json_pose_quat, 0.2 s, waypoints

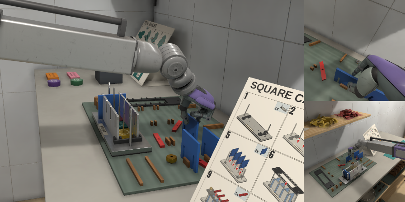R 883 -13 883, 4 30 -95, 99 -12 0, 6, tips 15 30 122, 16 65 123, 6 36 86, -9 31 78, -18 32 70. Base. Camera 373 -748 1229, 43 84 -32, 90 -44 4
{"arm": {"position": [0.883, -0.013, 0.883], "rotation": [0.099, -0.739, -0.656, -0.113], "gripper": 0.006, "thumb": [0.015, 0.030, 0.122], "index": [0.016, 0.065, 0.123], "middle": [0.006, 0.036, 0.086], "ring": [-0.009, 0.031, 0.078], "little": [-0.018, 0.032, 0.070]}, "base": [0.000, 0.000, 0.000]}

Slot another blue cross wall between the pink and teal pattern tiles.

{"arm": {"gripper": 0.000, "thumb": [0.015, 0.036, 0.122], "index": [0.016, 0.060, 0.122], "ring": [-0.008, 0.031, 0.078], "little": [-0.018, 0.032, 0.071]}}
